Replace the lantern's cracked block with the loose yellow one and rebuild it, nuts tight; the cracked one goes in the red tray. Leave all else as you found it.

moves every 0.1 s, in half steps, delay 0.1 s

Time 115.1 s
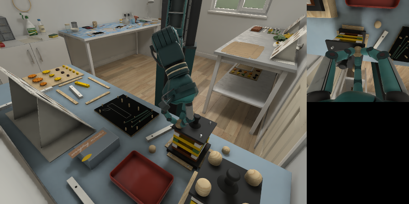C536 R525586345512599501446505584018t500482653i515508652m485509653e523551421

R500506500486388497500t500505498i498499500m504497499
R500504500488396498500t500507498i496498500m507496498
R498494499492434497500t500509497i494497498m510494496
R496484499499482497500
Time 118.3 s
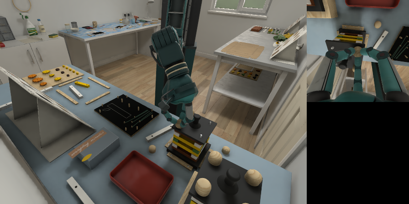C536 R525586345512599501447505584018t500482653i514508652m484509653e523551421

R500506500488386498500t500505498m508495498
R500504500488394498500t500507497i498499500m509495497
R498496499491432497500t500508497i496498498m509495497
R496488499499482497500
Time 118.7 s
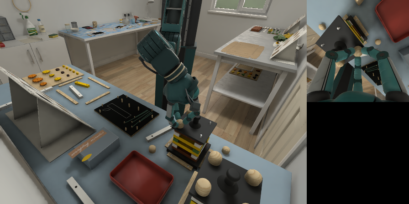C536 R525585345511599501403511523018t500483653i516509654m487508653e518546411

R497490497506540500500t500501500i497498497m499500499
R499494497510586502500t500496502m496503499
R502498501513606500500i501500500m492505500
R502500501512610502500t500498501m496502501
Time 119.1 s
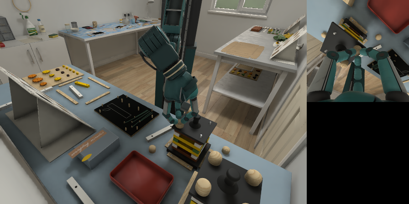C536 R524584345512599502419508558013t500485652i513507651m487508651e519547414

R502500501512610502500m500500501
R502500501510602502500
R500500500506564500500
R500500500502524501500
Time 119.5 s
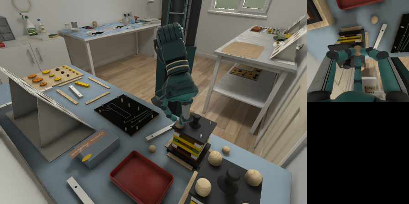C536 R524584345512599501482501598016t500484653i513508652m485509653e524551421

Rm501499500
hold
R502502501
R502510501
R504518501500492500500
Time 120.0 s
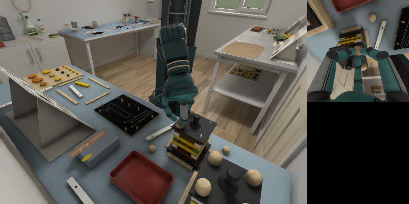C536 R524584345512599501487501599015t500484653i513508652m486508653e524552422

R502514501496454501500
R500510500490412498500t500500499
R500508500488392498500t500501499i500500501m502499500
R500508500488388498500t500502498m503498499
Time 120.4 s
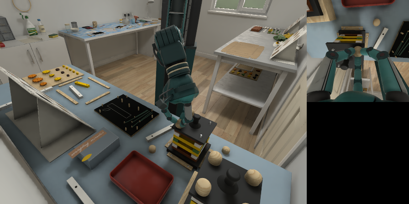C536 R525585345511599501464503593017t500483653i514508652m485509653e523551421

R500508500488388498500t500504499i500500502m504498499
R500504500489396496500t500506498m505497498
R498496499492432497500t500507499i497499500m506497498
R496488499499482497500
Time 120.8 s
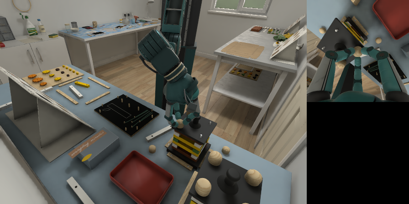C536 R525585345511599501405511528018t500483653i516509654m485508653e518546411

R496488499506542500500t500501500i497498497m501500500
R498494499510588502500t500498500i498499497
R501500503512606502500i500500499m496502501
R504500501512610502500i501501500m498501500
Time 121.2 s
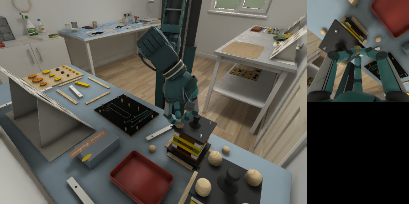C536 R524584345512599502414509550012t500486652i512507652m488507652e519547414

R502500501512610502500
R503502499512602502500
R503510499506564500500
R503516499500516500500
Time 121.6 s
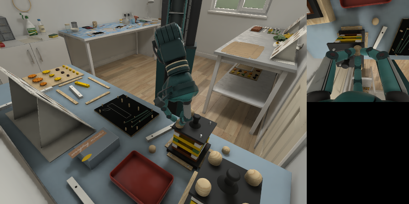C536 R525584345512599502476501597015t500484653i513508652m486508652e524551421

R501514503496458501500
R499508502492412499500i500500501m502499500
R500508500488390498500t500501500m503498500
R501508498486386497500t500503499i500500502m505497500
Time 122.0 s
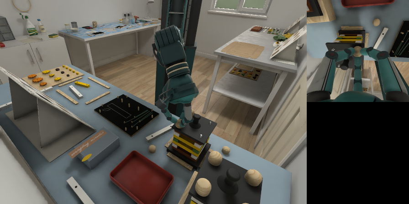C536 R525585345512599502456504589017t500483653i514508652m485509653e523551421

R500506500486386497500t500504499m506496499
R500504500488394498500t500506498i498499500m508495498
R500496500492432497500t500507498i497498499m508495497
R498488499499482497500
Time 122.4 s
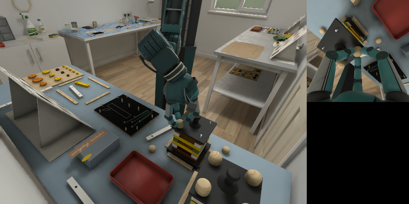C536 R525585345511599501405510529018t500482653i516509654m486508654e518546411

R496490499506540500500t500501499i498499497m500500498
R498496499510586502500t500497500m497502498
R502500501513606500500i501500499m493504499
R504498501513610500500m497502501
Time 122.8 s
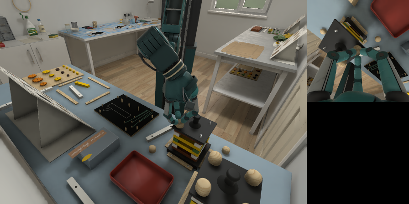C536 R524584345511599502414509549012t500486652i513507652m488507651e519547414

R502498501512610502500m500500501
R503502499512602502500m502499501
R503512499506564500500
R502518501500516500500
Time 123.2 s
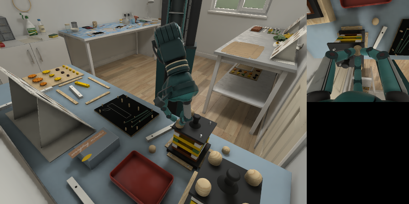C536 R525584345512599502476501597016t500484652i514508652m485509652e524551421

R501514503496458501500
R499510502491412501500i500500501
R500508500488390498500t500501500i501500502m503498500
R500506500488386498500t500503501m505497500
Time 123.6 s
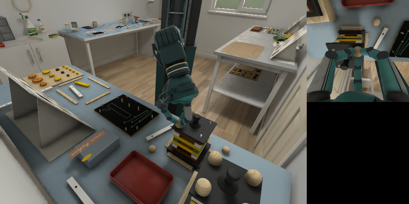C536 R525585345511599501456504590018t500483652i514508652m485509653e523551421

R500506500486386497500t500505500i499499501m506496499
R500504500486394497500t500506500i497498500m508496498
R498496499492434497500t500507498i495497498m508495497
R496488499501482498500
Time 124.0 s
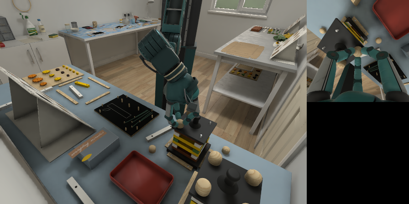C536 R525585345511599501405511529018t500483654i516509655m485508654e518546411

R496490499506538500500t500501497i498499497m500500498
R498496499510584502500t500498497i500500498m498501498
R502500501513606500500i502501500m494503499
R502498501513612500500t500498501m497502501
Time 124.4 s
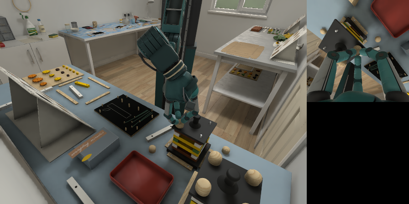C536 R524584345511599502413509549012t500486651i512507652m488507652e519547414

R502498501512612502500m499500501
R502500501512602502500
R503500499506564502500
hold
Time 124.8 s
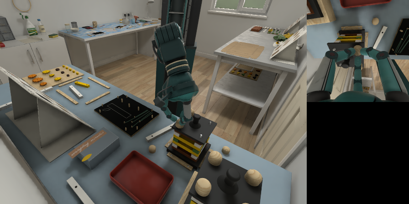C536 R524584345512599502476501597016t500484652i514508652m485509652e524551421

R499500502500502500500
hold
hold
R502512501
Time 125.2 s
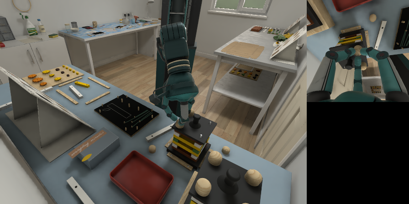C536 R525583345512599501486501599016t500484652i514508652m486508652e524552422

R502520501500492500500
R502514501496454501500
R500508500490414498500t500501500m502499500
R500508500488392498500i500500501m503498501
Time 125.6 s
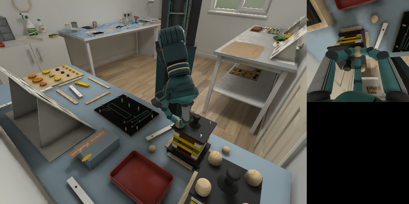C536 R525585345512599501472502596017t500483653i514508652m485509652e524551422

R500506500488388498500t500503500m504498501
R500506500488388498500t500504500i499499501m505497500
R500506500488394498500t500506498i497498499m506496498
R498498499492434497500t500507497i495497498m506496497
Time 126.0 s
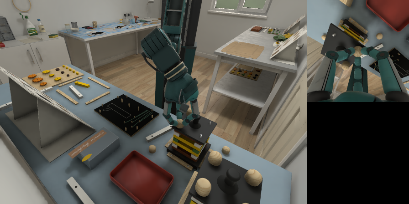C536 R525585345511599501412509546018t500483654i515509654m485508654e519547414

R496490499499482497500
R496490499506540500500t500500499i499499498m500500498
R498494499510588502500t500496500
R502498501513608500500t500496501i502501500m495503499
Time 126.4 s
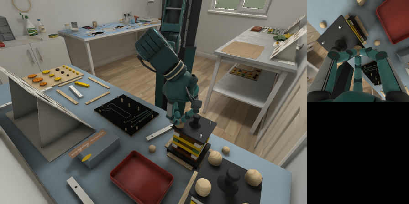C536 R524584345512599502406510531009t500488651i512507652m489506652e518546411

R502500501513610500500i501501501m498501501
R502500501514610503500
R502502501512602502500
R503510499506564502500
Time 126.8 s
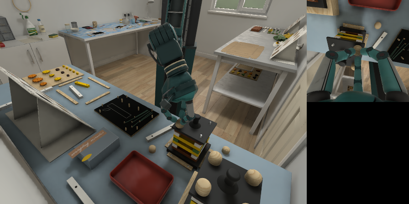C536 R524583345512599502458503591016t500484652i514508652m485509652e522551420

R503518499501516503500
R501514503496458501500
R499508502490412498500m502499500
R500508500488392498500t500501500m504498499
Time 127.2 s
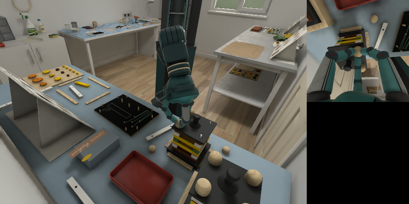C536 R525585345512599501473502596017t500483652i514508652m485509653e524551422

R501506498488388498500t500503500m505497498
R500506500486386497500t500504500m506496498
R500504500489394496500t500505499m507496497
R498496499492432497500t500506498i499499500m508495497
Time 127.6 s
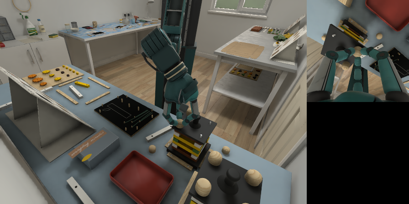C536 R525585345511599501412509546017t500483653i514508653m485509653e519547414

R498488499499480497500
R498490499504540499500t500501499m500500499
R498494499510586502500t500499498m498501500
R501498503513606500500t500497500m494503501
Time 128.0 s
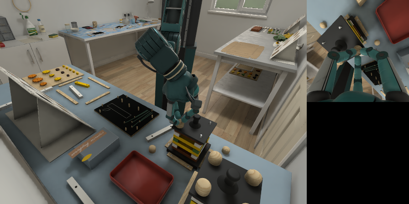C536 R524584345512599502406511532011t500487652i513508653m489506652e518546411

R502500501513610500500m497502501
R502500501514610503500i501500500m499500501
R503502499512602502500t500500501m501499500
R503510499506564502500
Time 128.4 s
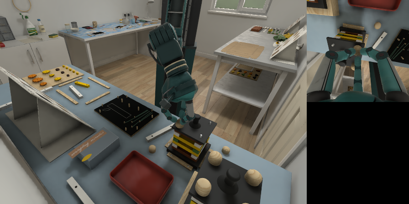C536 R524583345512599502459503591016t500484652i513508653m485509653e522551420

R502518501502516501500
R501514503496458501500
R499508502490412498500m502499500
R500508500488390498500m504498499
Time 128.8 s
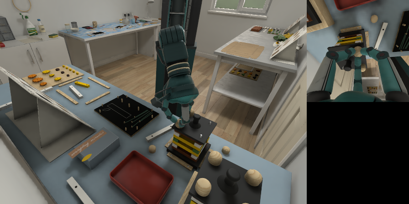C536 R525585345512599501473502596017t500484653i514508652m485509653e524551422

R500508500488386498500t500502499i499499500m505497499
R500506500486386497500t500503498m507496498
R500504500488394498500t500504497i498499500m508496498
R498496499492432497500t500505497i497498499m508495497
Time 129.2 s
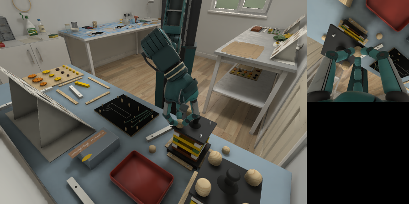C536 R525585345511599501417509555018t500483653i514508653m485509653e519547414

R496488499499480497500
R497490497504540499500t500500501i499499499m499501499
R501496498510586502500t500497503m496502500
R504498501513606500500t500497502m493504501
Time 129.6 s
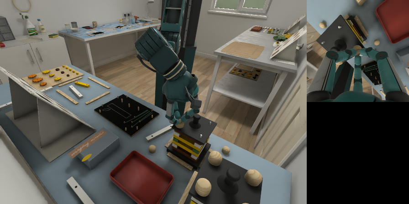C536 R524584345511599502406510532010t500487651i512507652m489506652e518546411

R503498503513610500500m497502501
R501500503512610502500m500500501
R500500500512604502500m502499500
R501500498506564500500
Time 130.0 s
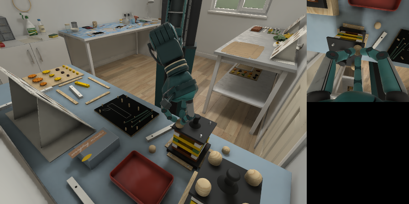C536 R524583345512599502458503591017t500484653i513508652m484509653e522551420

R501500498502522501500
hold
R502500501500500500500
hold
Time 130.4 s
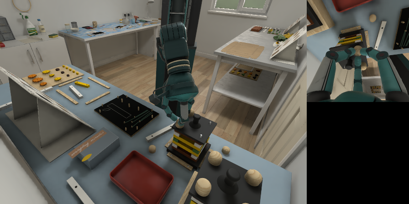C536 R524583345512599501486500599016t500484653i513508652m486508653e524551422

R500502500
R500510500
R502518501500492500500
R504516501496454501500
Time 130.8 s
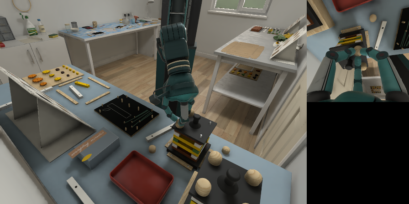C536 R525584345512599501486501599016t500484653i513508652m486508653e524552422

R499508502490414498500i501500501m502499500
R500508500488392498500t500501499m503498499
R501508498488388498500t500503499m505497499
R501506498488388498500t500505498i500500501m506497498
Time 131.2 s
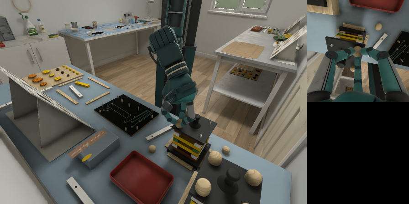C536 R525585345511599501438506578018t500482653i515508653m485509653e521550419

R500504500488394498500t500506499i498499500m507496498
R498496499492432497500t500508498i497498499m508495497
R496488499499482497500
R496490499504542499500t500500499i498499498m500500499
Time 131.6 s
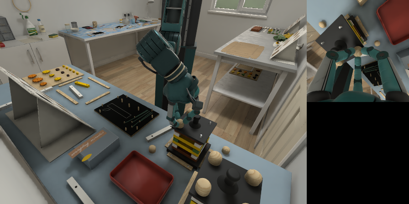C536 R525585345511599501403511519017t500484653i516509654m486508653e518545410

R498496499510588502500t500496500
R502498501513606500500t500495501m495503500
R502498501513610500500m497502500
R502500501514610503500m499500500
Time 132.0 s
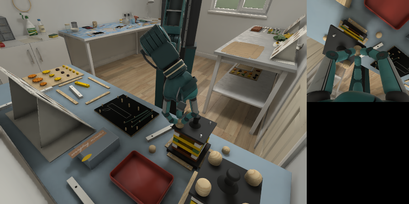C536 R524583345512599502425508566015t500484652i513508652m486508652e520549416

R502502501512602502500
R503510499506564502500
R503518499502516501500t500501500
R501514503496458501500
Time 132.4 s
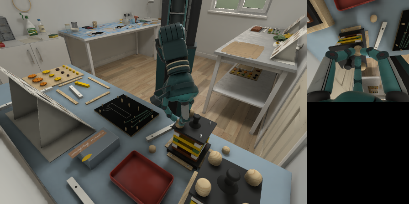C536 R525584345512599501485501599016t500483652i514508652m485508652e524552422

R499508502490412498500i500500501m502499501
R500508500488392498500i500500502m504498501
R500506500488386498500t500502500m505497501
R500506500486386497500t500503499m507496499
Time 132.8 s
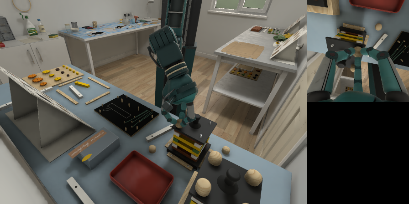C536 R525585345512599502438506578018t500483653i515508653m484509653e521550419

R500504500486394497500t500505498i498499499m508495497
R498496499492432497500t500506498i496498498m509495496
R497488497499482497500
R497490497504540499500t500500499i498499498m499500498
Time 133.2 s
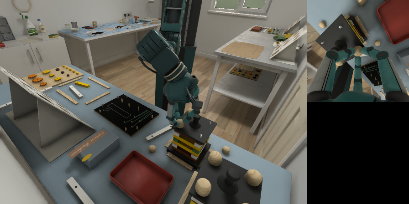C536 R525585345511599501403511520016t500484653i515509654m487508654e518545410

R499496497510586502500t500497500m497502498
R502498501513606500500m493504498
R504498501513610500500t500499501m497502500
R502500501512610502500m500500501
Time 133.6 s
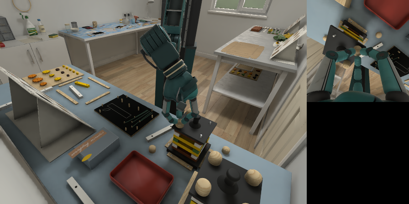C536 R524583345512599502426508566015t500484652i513508652m486508651e520548416

R502502501512602502500
R502510501506564500500m502499501
R502518501502516501500
R501514503496458501500
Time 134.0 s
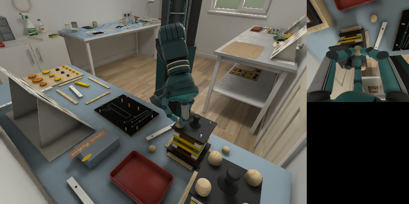C536 R525584345513599501485501599016t500484653i513508652m486508652e524552422

R500508500489412500500i500500501
R500508500488390498500t500501499m503498500
R500506500488386498500t500502499i500500502m504497500
R500506500488388498500t500503498m506497499
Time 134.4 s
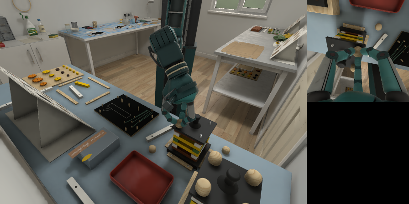C536 R525585345512599501438506578018t500483653i514508653m485509653e521550419

R500504500488394498500t500505498m507496498
R498496499492432497500t500506498i497498499m507496497
R497488497499480497500
R497490497505540498500t500500501i497498497m499500499
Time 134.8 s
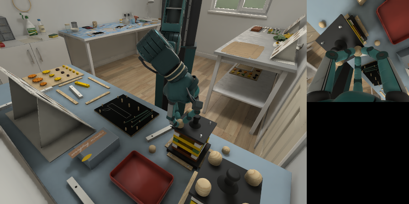C536 R525585345511599501403511520016t500484652i516509655m487508653e518545410

R498494499511586500500t500497502m497502500
R501498503512606502500t500496501i501500499m494503500
R504500501512610502500t500499500m497501500
R502500501512610502500m500500501
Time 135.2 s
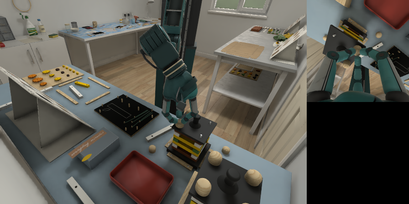C536 R524583345512599502426507566015t500484653i513507652m486508652e520548416

R502500501512602502500
R501500498506564500500m502499500
R501500498
hold
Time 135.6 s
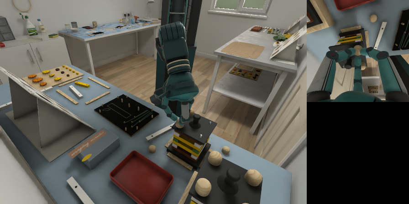C536 R525583345513599501485501599016t500484653i513508652m485508653e524551422

hold
R500500500500500500500
hold
R502506501
R501516503
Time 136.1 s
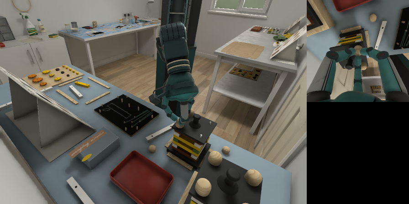C536 R525583345513599501486501599015t500484653i513508652m486508652e524551422

R501518503497476501500
R499510502494432500500i500500501
R500508500490400498500
R500508500488388498500t500501499i500500502m503498500
